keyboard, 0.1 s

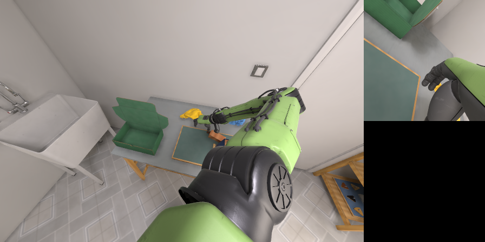R 142 671 532, 8 97 22, -89 -3 46, 78, tips 15 0 124, 24 93 126, 7 93 126, -10 40 66. Base. Head -49 49. Camera 802, 0 75 66, 100 0 0

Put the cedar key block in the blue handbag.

> d5 f2 w4 i2 e4 l1
